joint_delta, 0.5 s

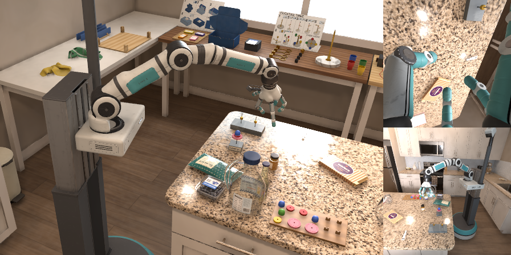R joints -24 51 55 15 58 -10, 743 361 275, 16 31 -94, 87 41 28, 64, tips 0 -40 147, 113 -37 129, 23 32 146, -23 32 146, -111 -36 131. Torso joints 845. Base. Camera 647 -1392 1204, -13 84 -52, 98 18 4

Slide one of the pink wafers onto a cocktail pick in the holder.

R498505493498502503501t500500500i500500500m500500500r500500500l498500498 B460369502
